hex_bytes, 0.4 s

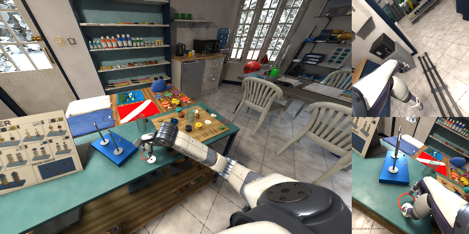R -148 486 358, -24 96 -12, -56 -4 83, 25, tips 15 18 124, 15 72 126, 6 44 66, -10 40 58, -21 40 53. L -668 252 -388, 0 100 0, 82 0 58, 96, tips 15 12 123, 21 -106 124, 4 -106 125, -13 -107 122, -28 -104 102. Base. Head -28 37. Camera 556, 0 60 80, 100 0 0

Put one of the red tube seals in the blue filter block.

A569944A6829894814E3D80080080080080080080080D7FA7FB8127FF7FA80E7FA800800800800800800000800800800800800800800800800800800800800800800800800800800800
